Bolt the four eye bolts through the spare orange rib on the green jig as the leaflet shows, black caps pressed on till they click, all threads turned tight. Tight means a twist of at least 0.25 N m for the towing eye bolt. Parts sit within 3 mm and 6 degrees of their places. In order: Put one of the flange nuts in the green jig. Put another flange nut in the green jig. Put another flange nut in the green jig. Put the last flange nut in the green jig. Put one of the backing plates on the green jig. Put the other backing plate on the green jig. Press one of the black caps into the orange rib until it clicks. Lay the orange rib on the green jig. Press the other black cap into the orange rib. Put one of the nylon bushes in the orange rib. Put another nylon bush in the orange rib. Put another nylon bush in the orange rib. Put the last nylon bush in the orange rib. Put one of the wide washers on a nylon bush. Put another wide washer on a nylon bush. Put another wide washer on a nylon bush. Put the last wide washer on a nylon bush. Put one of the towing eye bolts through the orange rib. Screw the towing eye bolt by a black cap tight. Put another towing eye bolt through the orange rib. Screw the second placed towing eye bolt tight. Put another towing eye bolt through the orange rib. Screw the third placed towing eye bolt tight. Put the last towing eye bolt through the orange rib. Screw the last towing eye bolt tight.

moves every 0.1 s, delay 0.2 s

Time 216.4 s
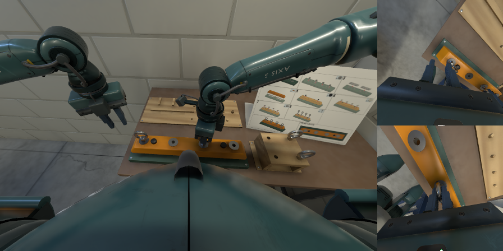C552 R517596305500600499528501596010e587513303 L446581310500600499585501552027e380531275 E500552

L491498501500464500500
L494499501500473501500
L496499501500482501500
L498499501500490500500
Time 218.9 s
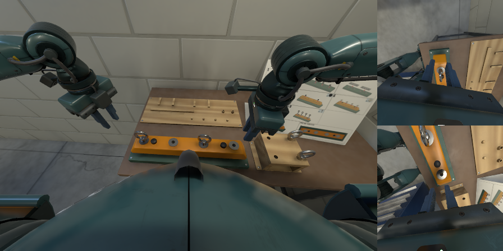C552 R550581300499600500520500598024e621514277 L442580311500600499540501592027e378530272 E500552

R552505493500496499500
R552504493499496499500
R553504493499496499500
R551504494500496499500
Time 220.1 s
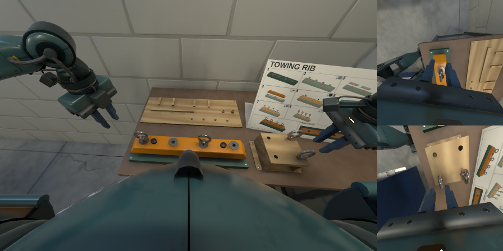C552 R601585293499600500507500600024e638544229 L442580311499600499540501592027e378530272 E500552

R500510501
R500520501
R500526501
R500527500
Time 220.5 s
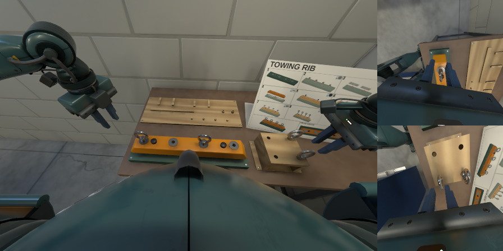C552 R601589293499600500507500600024e638544228 L442580311499600499540501592027e378530272 E500552

R500524500
R500519500
R500513500
R500509500
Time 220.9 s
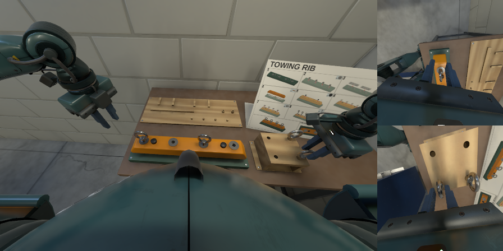C552 R601599293499600500507500600024e638544228 L442580311499600499540501592027e378530272 E500552

hold
hold
R500500500
R500500500500500500476
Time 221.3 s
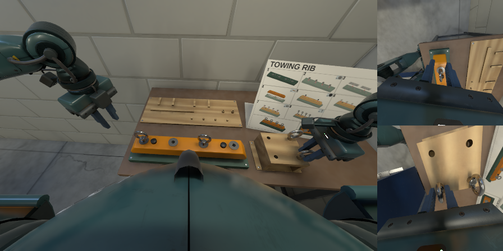C552 R601601293499600500507500600024e638544228 L442580311499600499540501592027e378530272 E500552

hold
hold
hold
hold
hold
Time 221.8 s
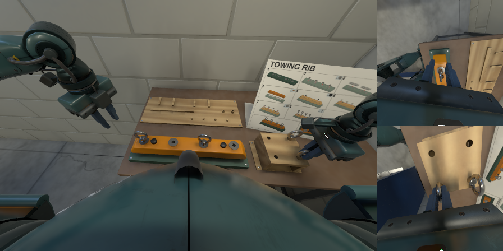C552 R601601293499600500507500600009e638544227 L442580311499600499540501592027e378530272 E500552

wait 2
R500482500
R500463500
R499449500
R497446500
R487451502500498500500
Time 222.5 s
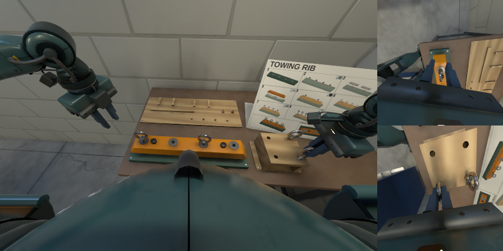C552 R601594293499600500507500600009e638544227 L442580311499600499540501592027e378530272 E500552

R475460504500497500500
R461469505499495500500
R452477506499494500500
R448484506500494500500e491465543
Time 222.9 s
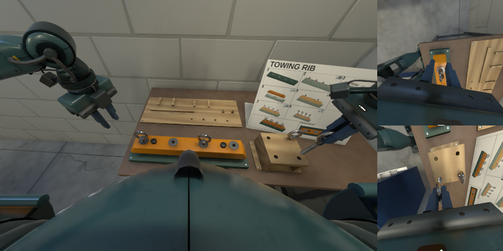C552 R594572294499600500504500600009e638536239 L442580311499600499540501592027e378530272 E500552

R448487506500494500500e486462543
R448488506500494501500
R446490506500493501500
R445492507500493501500
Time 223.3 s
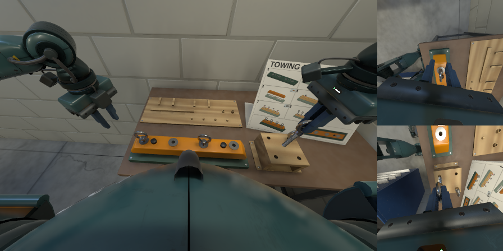C552 R572565296501600500495501600009e632520258 L442580311499600499540501592027e378530272 E500552

R445493507500493501500e465468543
R445494507500494501500
R446495507501494501500
R445497507501493501500
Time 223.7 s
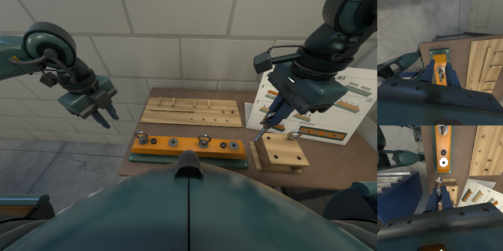C552 R553562299500600499486501599009e622510272 L442580311499600499540501592027e378530272 E500552

R446498507500493501500e452483532
R445500507500494501500e450486529
R445502508500494501500e449490526
R445505508500493501500
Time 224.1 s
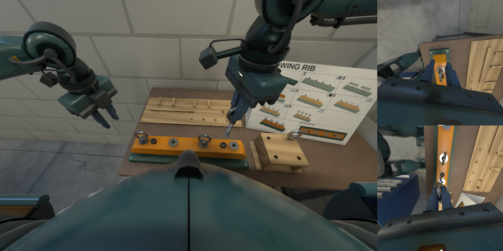C552 R527560302501600499475501597009e598500290 L442580311499600499540501592027e378530272 E500552

R446508507501494501500
R448513507501494501500
R451517507501494501500
R461523506500495501500
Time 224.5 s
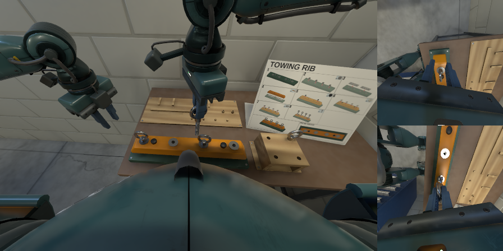C552 R507562304501600499468501595009e581499298 L442580311499600499540501592027e378530272 E500552

R474526505500497501500
R487524503e485508505
R495518502501499500500e492506503
R499509501e497503501
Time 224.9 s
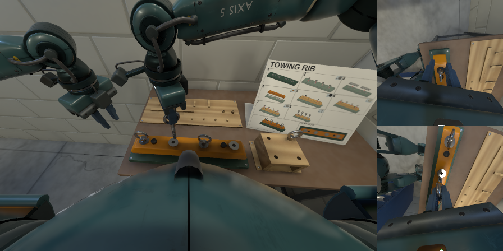C552 R490573306500600499461501592009e563504304 L442580311499600499540501592027e379530272 E500552

Re500501500
R500500500
hold
hold
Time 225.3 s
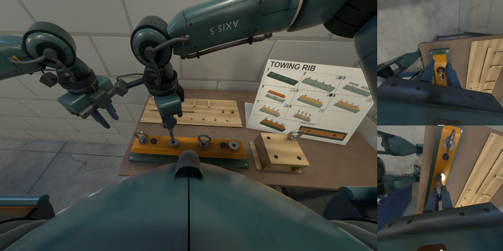C552 R489576306500600500461500592009e562505304 L442580311499600499540501592027e378530272 E500552

R500504500
R500507500
R500508500
R500507501
R500505500
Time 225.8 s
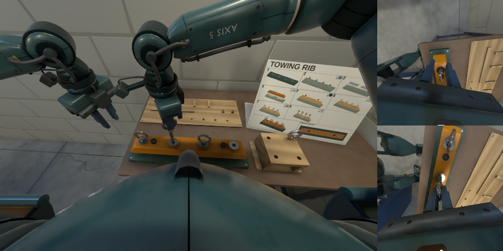C552 R489578307500600500461500592009e562506305 L442580311499600499540501592027e378530272 E500552

R500504500
hold
hold
hold
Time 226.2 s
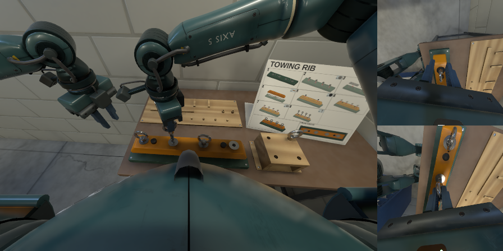C552 R489580307500600500461500592009e562507305 L442580311499600499540501592027e378530272 E500552

R501511500
R501522500
R500527500
R500525500
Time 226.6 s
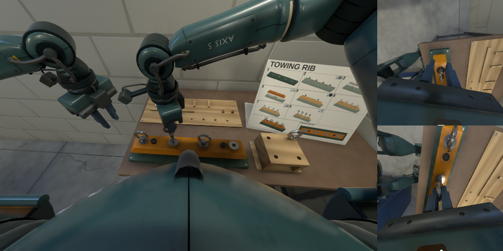C552 R490585307500600500460500592009e561509306 L442580311499600499540501592027e378530272 E500552

R500518500
R500512500
R500506500
R500503500500504500500
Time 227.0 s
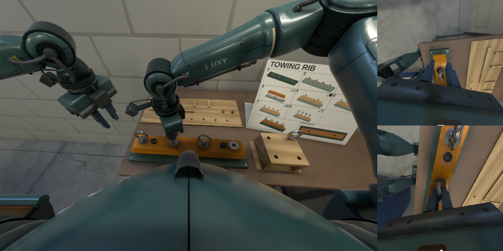C552 R490593307500600500461500592009e560513308 L442580311499600499540501592027e378530272 E500552

R500501500500524500500e498493498
R500501500500545500500
R500501500500555500500
R500501500500553500500e494488495
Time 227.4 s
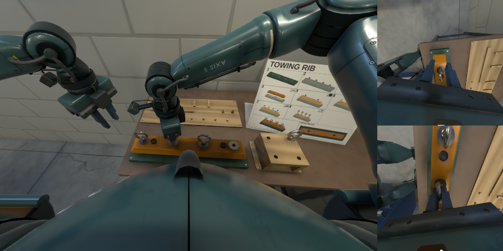C552 R490594307500600500482500598009e560513307 L442580311499600499540501592027e378530272 E500552

R499501499500534500500
hold
hold
R500501500
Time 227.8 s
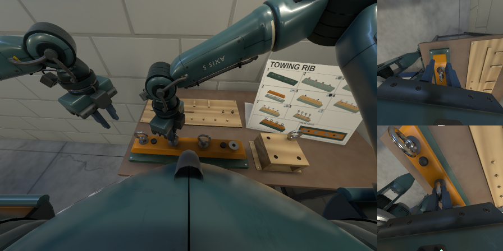C552 R490594307500600500542500591009e558508306 L442580311499600499540501592027e378530272 E500552

R500501500499500500515
R500500500
hold
R500499500
R500498500
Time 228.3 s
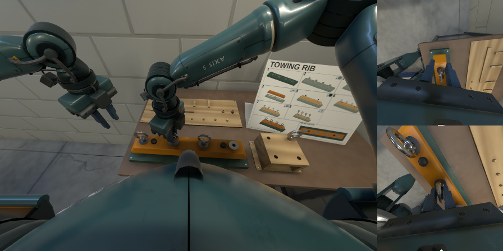C552 R490594307500600499543501590022e558508306 L442580311499600499540501592027e378530272 E500552

R500491500
R500483500
R500476500
R502473500
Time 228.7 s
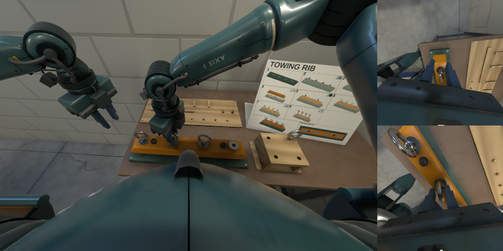C552 R490592307500600499543501590024e559507305 L442580311499600499540501592027e378530272 E500552

R516473501500498500500
R532475502500497500500 L502500499
R546484503500496500500 L514500498
R552493503500495500500 L527500497500501500500
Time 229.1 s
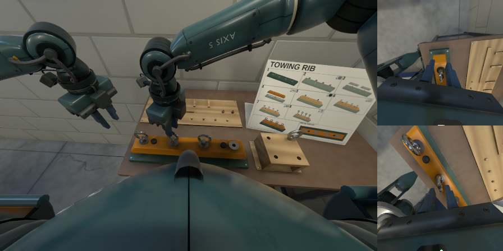C552 R494580307500600500541500591024e568502302 L442580311500600499540501592027e379530272 E500552

R555499503500495500500e553500485 L541500497
R556502504500495499500e552503482 L551500496500501500500
R556503503500495499500e552507479 L556499494500501500500
R555504503500495500500e550511476 L556499494500501500500
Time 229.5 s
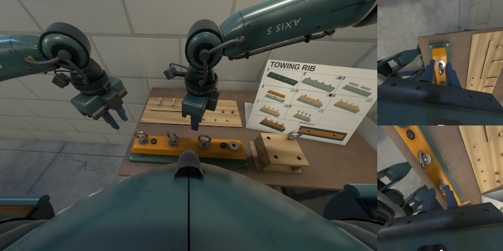C552 R516578308499600500535500594024e590502296 L455580310499600499540501591027e388528284 E500552

R555505503500495500500e548513473 L556500495500501500500
R555506503500495499500 L554503495500502499500
R555506503500495499500 L543514496
R554506504500495499500 L528525497
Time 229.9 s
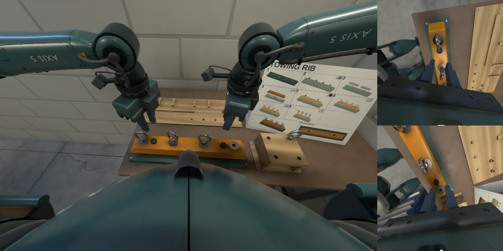C552 R539579309499600500527500596024e611508285 L479580307499600499542501591027e407525300 E500552

R554505504500495499500 L513530498500500500500
R554505503500495499500 L504528500
R555506503500495500500e526521461 L500522500
R555505504500495500500 L500514500500500499473
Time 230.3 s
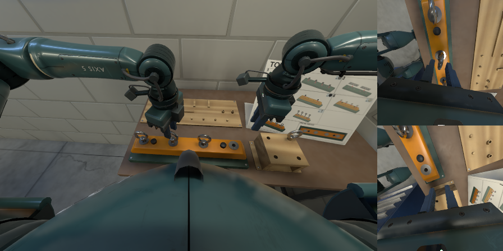C552 R562582311499600500520500598024e627518269 L489590306499600499543501590027e415530305 E500552

R556504504500495499500 L499507500
R553504503500495499500
R547504503500495499500
R540503503500496499500
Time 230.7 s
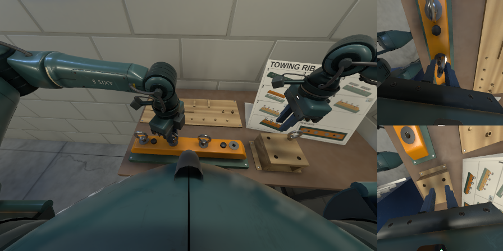C552 R585584312499600500512500599024e635527253 L489595306500600499543501590014e414532305 E500552

R529501503
R520500502500499499500
R510500501
hold
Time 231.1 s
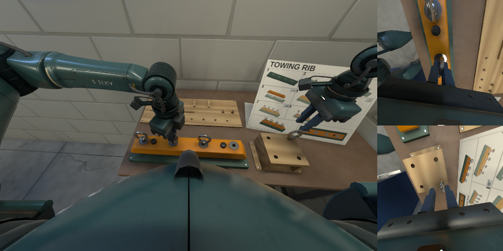C552 R600585313499600500508500600024e637532247 L489595306500600499543501590009e414532305 E500552

hold
hold
hold
R500509500 L500500500500523500500
R500519500 L500500500500546500500
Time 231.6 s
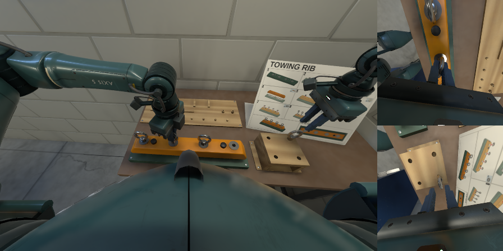C552 R602585313499600500507500600024e637532246 L489595306500600499543501590009e414532305 E500552

R500526499 L500500500501556500500
R500527500 L500500500501557500500e500498500
R500524500 L500500500500557500500
R500520500 L500500500500557500500
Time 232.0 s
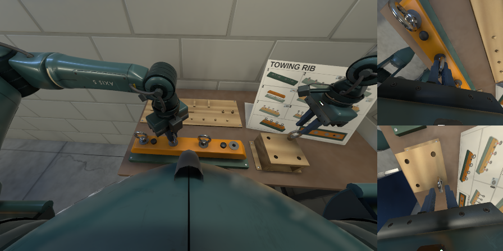C552 R602593313500600500507500600024e637533247 L489595306499600499588501548009e414533305 E500552

R500514500 L500500500500557500500
R500509500500499500476 L500500499500557499500
L500500499500557499500
R500501500500500500500 L500500500500557500500e500499500
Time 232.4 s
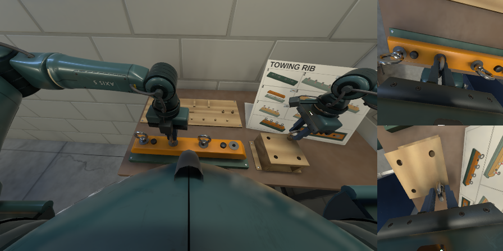C552 R602601313499600500507500600023e637534248 L489595306499600499595501468009e415533305 E500552

L500500500500556500500
L499500500500556500500
L499500500500557500500
L500500500500554500500
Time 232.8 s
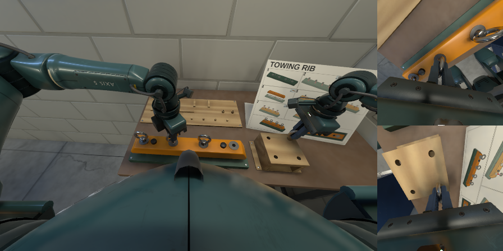C552 R602602313499600500507500600009e637534248 L489595306499600499541500409009e414534305 E500552

L500500500500534500500
L500500500500513500500
hold
hold
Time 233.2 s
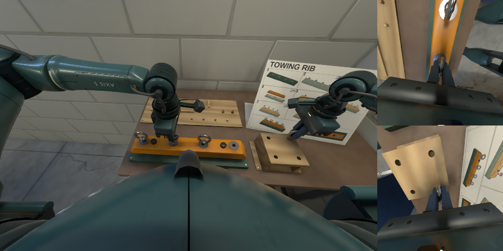C552 R602602313499600500507500600009e637534248 L489596306499600499481499402009e414534305 E500552

R500481500 L499500500500477500540e498496499
R500462500 L499500500500453500540
R499449500 L500500500500442500540
R497446500 L500499500500442500539
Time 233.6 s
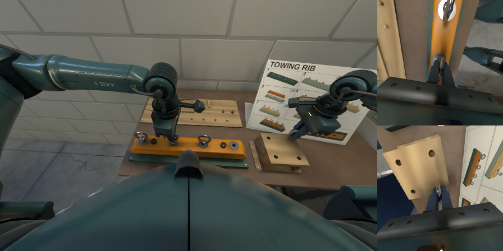C552 R602596313499600500507500600009e637534246 L489594306499600499501499400014e414532305 E500552

R485454498500497500500 L500500500500443500500
R471466495500493500500 L500501500500443500500
R459479493499490500500 L500501500500442500500
R453488492499489500500 L500500500500443500500e499495500
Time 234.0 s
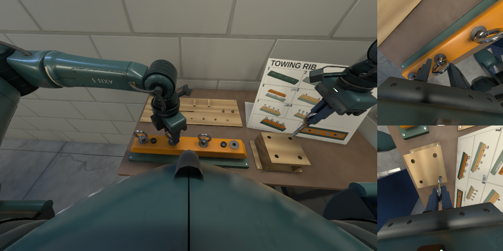C552 R598575312499600500504500600009e636529249 L489594306499600499576500434050e414532305 E500552

R449493491500488500500 L500500500500442500500
R448495491500488501500 L500500500500442500460
R447498491500488501500 L500500499500442500460
R448499492500488501500 L500499500500443500460
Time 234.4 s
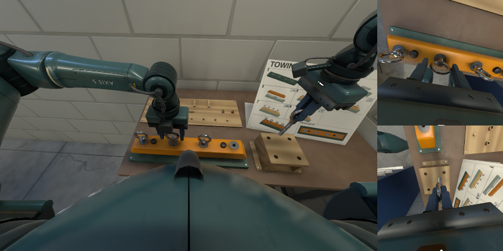C552 R581572309500600500490500599009e633524256 L489595306499600499600501502058e414532305 E500552

R449501492500488501500 L500500500500444500460
R451503492500489501500e473480534 L500500500500446500462
R457506493500490501500 L500500500500466500500
R465508494500492501500
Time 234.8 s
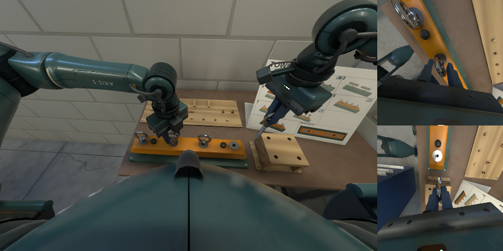C552 R559571306500600500472500596009e625516271 L489595306499600499565501576029e414533305 E500552

R478510496500495501500 L500500500500498500500
R490511499
R498508500
R500503500500500500500
